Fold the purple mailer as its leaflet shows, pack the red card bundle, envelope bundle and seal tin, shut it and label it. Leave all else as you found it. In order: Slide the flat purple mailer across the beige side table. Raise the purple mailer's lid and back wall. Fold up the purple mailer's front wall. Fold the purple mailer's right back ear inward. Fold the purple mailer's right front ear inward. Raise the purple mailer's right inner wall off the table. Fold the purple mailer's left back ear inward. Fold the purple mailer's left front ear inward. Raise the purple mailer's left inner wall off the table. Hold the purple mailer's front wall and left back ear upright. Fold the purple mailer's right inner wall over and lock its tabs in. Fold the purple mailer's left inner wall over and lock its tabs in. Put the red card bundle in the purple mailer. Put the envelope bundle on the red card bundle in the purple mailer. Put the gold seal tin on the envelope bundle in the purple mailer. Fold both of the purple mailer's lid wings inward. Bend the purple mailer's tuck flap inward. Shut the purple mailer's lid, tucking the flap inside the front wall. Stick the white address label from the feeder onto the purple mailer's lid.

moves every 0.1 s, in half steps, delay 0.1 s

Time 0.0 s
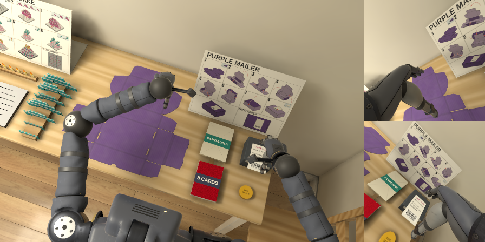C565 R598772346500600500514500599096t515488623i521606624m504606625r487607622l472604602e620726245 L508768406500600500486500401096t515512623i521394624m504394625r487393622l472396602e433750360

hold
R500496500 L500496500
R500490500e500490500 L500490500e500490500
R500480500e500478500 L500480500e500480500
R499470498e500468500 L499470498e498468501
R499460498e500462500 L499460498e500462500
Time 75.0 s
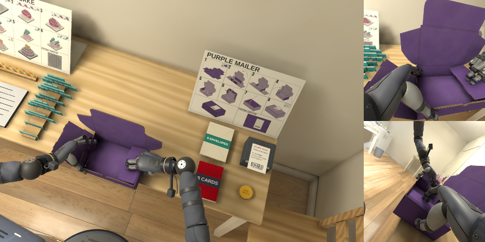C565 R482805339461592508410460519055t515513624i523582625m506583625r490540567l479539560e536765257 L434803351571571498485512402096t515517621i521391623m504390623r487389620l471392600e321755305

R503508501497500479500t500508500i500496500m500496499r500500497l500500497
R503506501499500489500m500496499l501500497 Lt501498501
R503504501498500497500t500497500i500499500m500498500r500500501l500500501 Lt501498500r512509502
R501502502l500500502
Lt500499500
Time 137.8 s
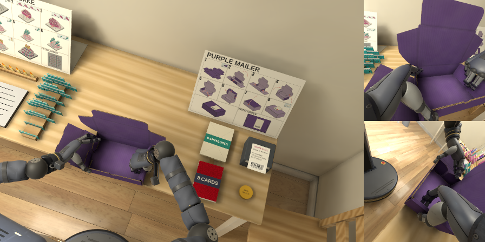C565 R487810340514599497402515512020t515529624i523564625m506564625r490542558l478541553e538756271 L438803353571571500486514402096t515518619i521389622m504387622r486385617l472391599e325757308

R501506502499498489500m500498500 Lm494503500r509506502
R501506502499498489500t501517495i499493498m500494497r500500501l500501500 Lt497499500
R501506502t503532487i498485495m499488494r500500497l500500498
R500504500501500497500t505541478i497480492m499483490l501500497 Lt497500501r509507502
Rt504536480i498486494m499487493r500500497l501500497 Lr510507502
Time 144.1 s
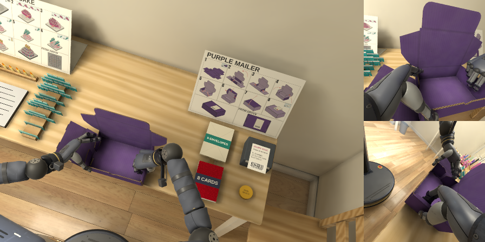C565 R489810340504600499401504512009t514534624i523560624m506557624r490542557l478541553e539757268 L438803353572570502485518403096t515518620i521391623m503386622r491390619l472390598e325758306

R501512497498502501500m500499500 Lr498497499
R501512497497502499500 L503502501501500502500r498498499
R501512497497502499500 L503500501503500501500
Lm500503501
R503512496 L501498502502500499500m501502500
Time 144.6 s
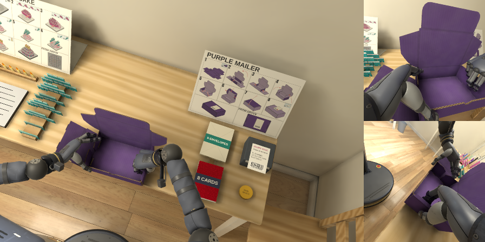C565 R489810340504600499401504514009t514534624i523559624m506557624r490542557l478541553e539757267 L438803353571570503485519403096t516518620i521391623m502387622r488387618l472390598e325758306

hold
Lm501499499r500501500
L502500503
Lm500498500
Lt500500499
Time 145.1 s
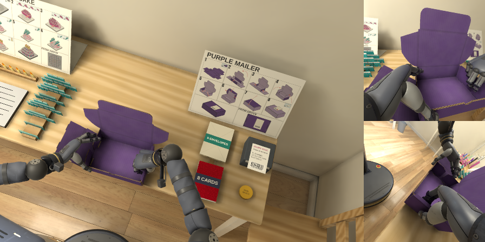C565 R489810340504600499401504514009t514534624i523559624m506557624r490542557l478541553e539757267 L438802354572570503485520403096t516519619i521391623m504387622r488387618l472390598e325758306

hold
Lr500501501
Lt499500500
hold
Lt499497501i500500499m500501500r500501501
L500502500t500497501i500500499
L500504500498500501500t500499500i500503501m500502500r500508503l500507505
L500504500496498500500t500496502i500504502m500502501r500509503l500508505
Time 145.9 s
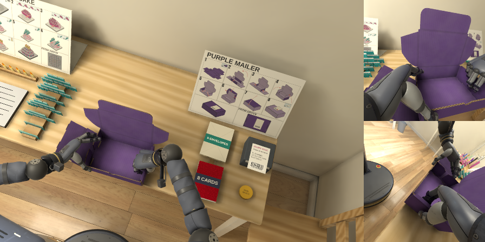C565 R489810340504600499401504514009t514534624i523559624m506557624r490542557l478541553e539757267 L438802354572570504485520403096t515518619i520394624m504388622r487387619l472390598e325758306

Ri500500501 Lt500494502m500503501
Li501502500r501506501
Lt500495502i500501501m499504502r501506501l500502501
Lt500498501m499503501
Lt500499500i500499500
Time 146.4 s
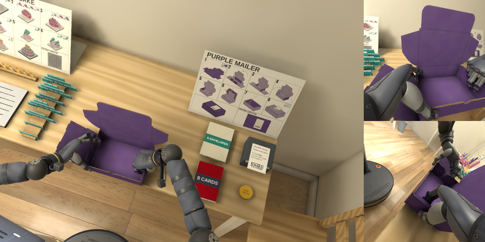C565 R489810340504600499401504514009t514534624i524560625m506557624r490542557l478541553e539757267 L438803353572570503486518403096t515514621i521400626m505390623r487395621l472398603e325758306

Lt499500500i500498500m499501500
Lt500501500m499500500
Ri500499499
hold
Rt501513496i500495498m500496498r500499503l501500501
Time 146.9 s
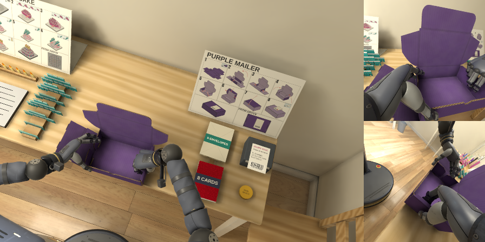C565 R489810340504600499401504514009t514534624i524560625m506557624r490542557l478541553e539757267 L438803353572570503486518403096t515517620i521399626m505391623r487396621l472399604e325758306

R503510496498502501500t502524490i498490496m499490495r500500502
Rt504533485i498486495m499487493r500500501l501500500
R501510497t504532485r500501500l500501499 Li500498499
Rt504532484l500501498 Lt500500499
Ri497490496r500500499
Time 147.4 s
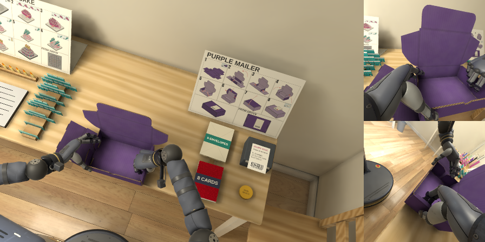C565 R489811340505600499401505515004t515536624i524556624m505554622r490544557l478541553e539757267 L438803354572570503486518403096t515517620i521400626m506391623r487396621l472399604e325758306

Li500493498m498499500r501493498l500497498
Lt500500501i501489496l500493496
L501502502t500497502i500493497m499501500
Lt500495502
Lt500500501i500495498m499500500r500499500
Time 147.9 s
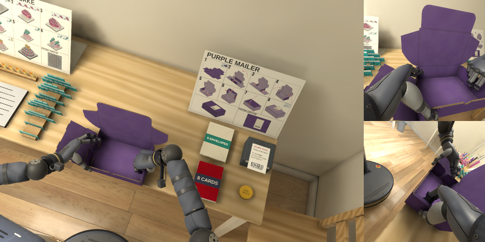C565 R489811340504600499401505515003t514537623i522556624m505554622r490544556l478542551e539757267 L438803353572570503486518403096t515516621i521396625m505390623r488390619l472393600e325758306

R501508497 Lt500501500
hold
Lt500500499m499500500
R500500500500500500500 Lt500499500i501496498
Rt503531485i499488495
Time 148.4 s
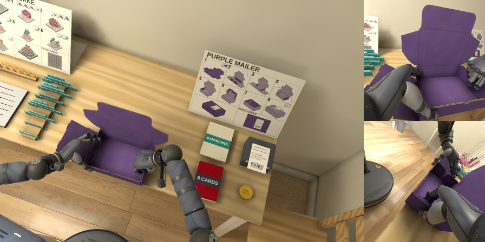C565 R489811340504600499401504515003t514537623i522556624m505554623r490544556l478542551e539757267 L438803354572570503486518403096t515517621i521393624m505390623r487389619l472392600e325758306

Li500496498
Li500496498m498500500
Lr501501501
hold
R502502499
R503504498 Lr501502500
Lt500501500
Lm499501500
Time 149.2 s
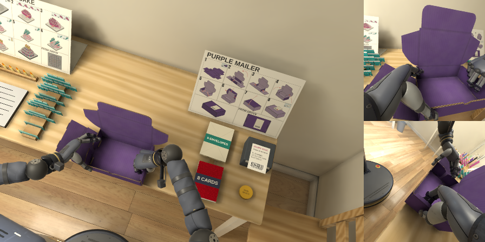C565 R489810340504600499401504515003t515537623i524557624m505554623r490544556l478542551e539757267 L438803354572570503486518403096t515516621i521393624m504389623r487389619l472392600e325758306

hold
R502504499499500498500 Lt500499500
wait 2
R502506499500500500500 Lt500498501i500499499m499502501r501503501l500501501
R502508499t501524489i498491496m500492496 L501502502t500497501i500501500m500501500r501503502l500502501
R503510498500502500500t500520492i498494498m500494498 Lt500492502i500505501m500502500r500508502l500506504
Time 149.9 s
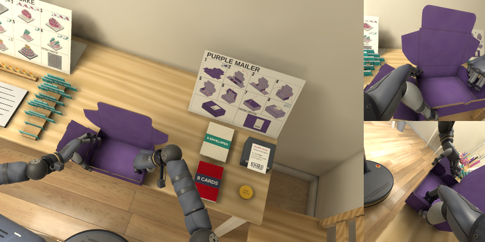C565 R489811340505600499401505515003t515537623i524557624m505554623r490544556l478542551e539757267 L438803354572570503486518403096t515516621i521394624m504390623r487389619l472392600e325758306

R503512498t499517494i499495499m501495499 Lt500488503i500505501m500503500
R503516498t499514495i499496499m501496499
R502520499t499513496m500497499 Lt500491502i500499500m499503501r501505501
R503524498t499512496i499497499
R503526498t499511496i500498499m500498499 Lt500494502
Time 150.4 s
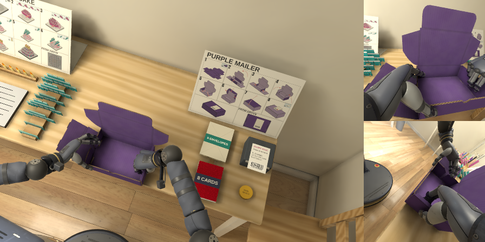C565 R489811340505600500401505516005t514536624i523557625m506555623r490544555l478542551e539757267 L438803353572570503486518403096t515510623i520405627m505393623r487395621l472398604e325758306

R503528498t502512496i500497499 Lt500496501l501501500
Rt502511497 Lt500497501i500499500
Rm500499500 L503502505t500496502i500501500m499505502r501504500l500501501
R505526497 Lt500495502i500503499r501508500l500504502
Ri499498499 Lm499504501r501508500l500505503
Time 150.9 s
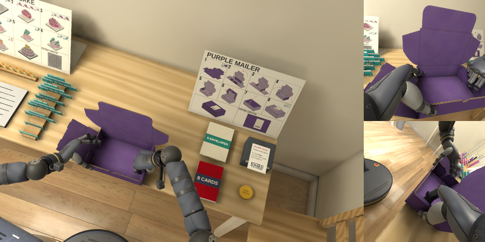C565 R489811340505600501401505516006t515535624i524557624m506555623r490544554l478542551e539758266 L438803353572570503486518403094t515509624i521404627m505396625r487399621l472400604e325758306

Lt500497501
hold
Rt501511497 Lt500499501i500498500
L503500505
L502490503t500499500
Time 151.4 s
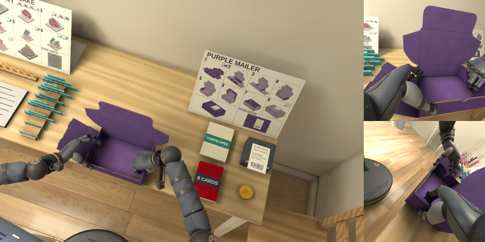C565 R489811340506600501401505516006t515535624i523557624m506555623r490543554l478542551e539758266 L438803353572570503486518403092t515508624i521404626m505399626r487404621l472405607e325758306

L498478501m499499500
L495470503t500502500i500497499m499497499r500497500l500497498
L493462504i500495500m500498500r500493501l500495497
L489454504499502503500t500510495i500486495m500490496r500483497l500489494
R503522498 L482450508501508506500t500511494i500487494m500489495r500484496l500486492
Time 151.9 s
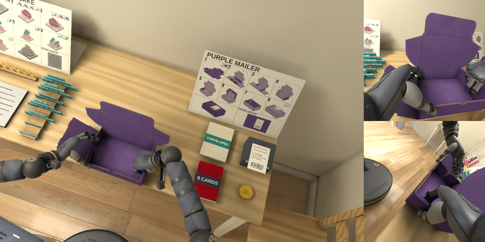C565 R489812340506600501401505516006t516535624i523557624m506555623r490543554l478542551e539758266 L437796354572570503486518403096t515509624i521400625m504397625r488401621l472402605e323755308

R503518498496502500500 L469450518504524511500t500509495i500490494m500491496r500489496
R503512498495504498500 L456450525504536516500t500504498i501491495
R503510498 L455456526504536516500i501493496
R503510498496502500500t501510497 L462472519506528510500
R503510498 L469486511506520506500i500496497
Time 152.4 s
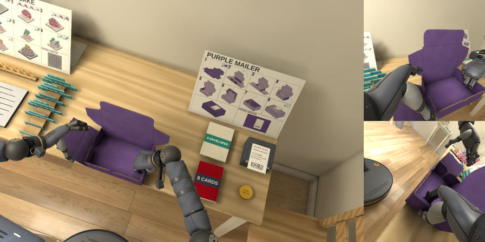C565 R489811340507600500402507517006t515536624i523557624m506555624r490544554l478542551e539757266 L427783357562578490462519410096t515520618i521388621m504386621r488385617l472389597e313729316

L473492509506518506500
L474494510507518505500
R502508499 L475494509506518503500
R502508499497502499500 L473496509505518504500
L474498508506516503500
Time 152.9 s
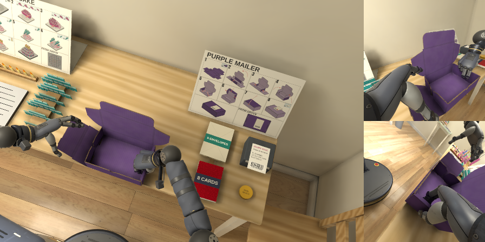C565 R489811340507600499402507518006t515536624i523558624m506555624r490544555l478542551e539757266 L419781359557581485446522419096t515520618i521388621m504386621r488385617l472389597e311716319

L473500509508512502500
L472504507508512502500
L470504508508512502500
L469504506508512502500e510458510
L471504505507514501500e499478498
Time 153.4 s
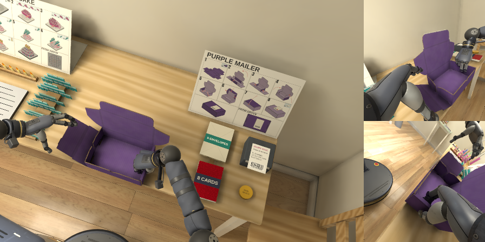C565 R489811340507600499402507518006t515536624i523558624m506555624r490544555l478542551e539757266 L412780361554583485438527427096t515520618i521388621m504386621r488385617l472389597e312703322

L471504505505514502500e492496491
L472506504506514503500e492500491
L473504506508512502500e492500491
R503508498 L471504505508512502500e491500489
L460506506510518501500e487504485
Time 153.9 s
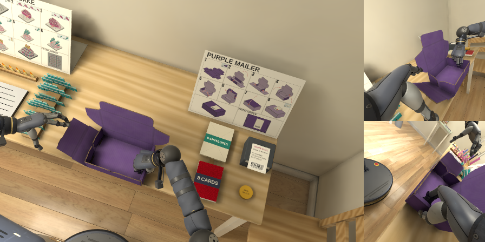C565 R489811340507600499402507518006t515536624i523558624m506556624r490544555l478542551e539757266 L404781362551584484429531437096t515520618i521388621m504386621r488385617l472389597e311700320

L448506509514524501500e484508479
Ri500496499m500496499 L456506507513518502500
L479504503
hold
hold
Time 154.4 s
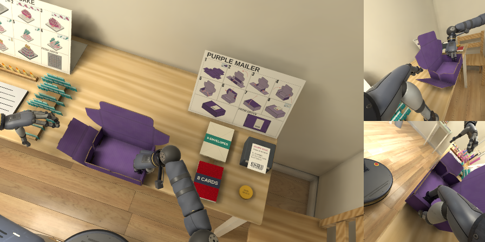C565 R489811340507600499402507518005t515536624i523557624m507555624r490544555l478542551e539757266 L393783363548586485421536450096t515520618i521388621m504386621r488385617l472389597e308702317

hold
hold
R503508498498500501500
L504500503
R503508498 L504500503
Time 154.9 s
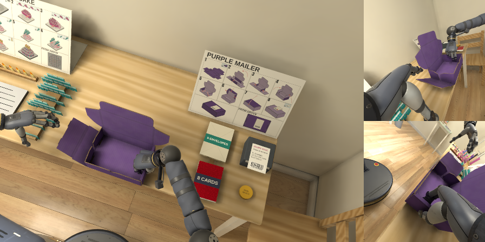C565 R489811340507600499402507518005t515536624i524557624m507555624r490544555l478542551e539757266 L394783363548587485421535450096t515520618i521388621m504386621r488385617l472389597e308702317

L501500502500502500500
hold
hold
hold
L503500501t500499501i501499499m500501501r500504501
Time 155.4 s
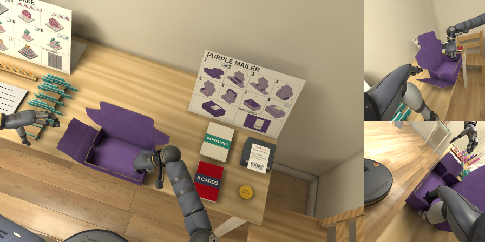C565 R489811340507600500402507518005t515536624i524557624m507555624r490544555l478542551e539757266 L394783364548587485420535451096t515520618i521388621m504386621r488385617l472389597e309702317

Rt502510497i499496499m499496498 Lt500497502i502503501m501503502r499526502l500512507
Lt500493504i502505502m502506503r501562486l503546508
Lt500492504i502503502m502507504r502564459l506567485
Lt500495502r502541453l506554458
Lr501512466l502523458
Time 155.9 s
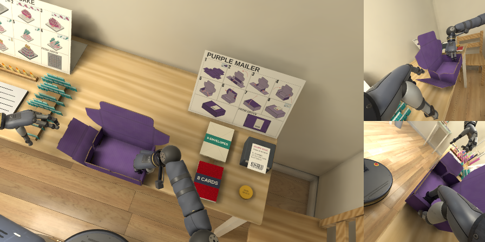C565 R489811340507600500402507518005t515536624i523557625m506555624r490544555l478542551e539757266 L394783364548586485420535451096t515512623i523395624m506393625r489458581l478458584e309702317

Ll500502480
Lr501500495l500500493
Lr501500498l501500498
Ll501500498
Ll501500498
hold
Ll500500499
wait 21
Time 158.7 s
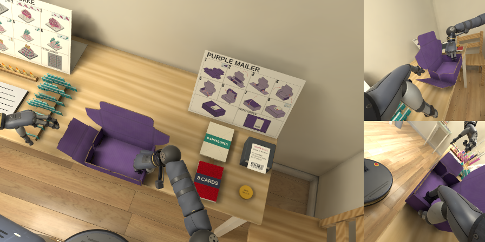C565 R489811340507600499402507518005t516535624i523557624m506555624r490544555l478542551e539757266 L394783364548586485420536451096t515512623i524394624m506394625r490460566l479461559e309702317

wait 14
Rt502509497i499495498
hold
hold
hold
hold
hold
hold
hold
hold
Rt502511497m500496498 L500508504501500497500t500495502i500505502m500501500
Rt502512496i499494498m500495497 L499516507502502495500t500490502i500509502m500504500
L498522508502504495500i500508501m500510500
Rt502513496e501502497 L497524511502506495500t500491500i500507500m500512500e509522511
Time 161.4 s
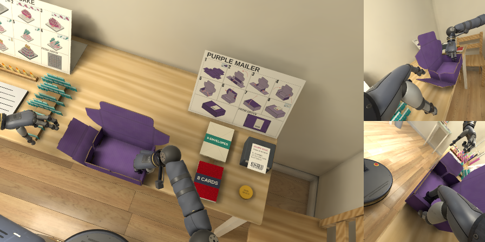C565 R489811340507600500402507518005t516536624i523557624m506555623r490544555l478542551e539757266 L394785365550585485421538452091t515505625i523402626m506397625r490460566l479461559e309703318

L497526511502506495500t500497500i500502500m500511500e510530510
L498528508502504495500t500494500i500506500e508528509
L498530508501504493500t500496500i500509500m500505500e509528508
L498534508501504493500t500493500i500509500m500505500e514538513
L498538505501504493500t500492500i500508500m500505500
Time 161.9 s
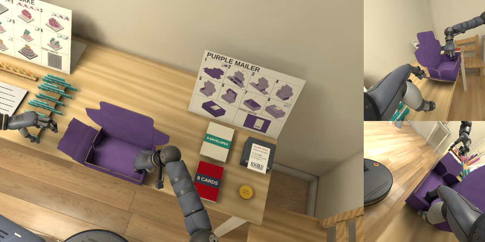C565 R489811340507600499402507518005t516536624i523557624m506555623r490544555l478542551e539757266 L393793367554582483421543457068t515495625i523414626m506412625r490460566l479461559e312712322

L499546503498502492500t500497500i500503500m500505500
L504556503497500490500t500497500i500502500m500505500
L507562501496500489500t500501500i500499500m500501500
L516536496499502489500t500495500i500502500m500502500r500500499l500500499
L528500493503504489500t500498500i500501500r499500500l501500500
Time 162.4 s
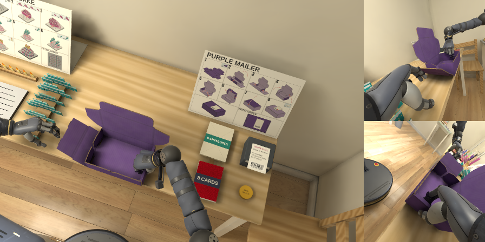C565 R489811340507600499402507518005t516535624i523557624m506555623r490544555l478542551e539757266 L394805367562576480425550457058t515490625i523417626m506417625r490460566l478461559e319722326

L540472494508510491500t500497500m500503500
L547462494513518490500t500492499i500504499m500505499r500500498l500499498
L549462498521528493500t500500499i500500499m501500500r500500501l500500501
L550470495527534491500t500502500r500500501l500500501
L555476492531536489500m500497500
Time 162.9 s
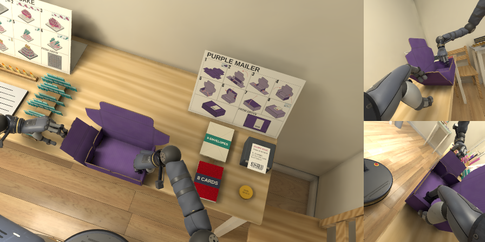C565 R489811340507600499402507518005t516536624i523557624m506555623r490544555l478542551e539757266 L406797365564574480423561480052t515486624i523419625m507419625r490460566l479461560e323722330

L561482486531536489500
L571484487530534492500e545502534
L575490487527530491500e550502536
L571494487519524494500
L560498489511514496500
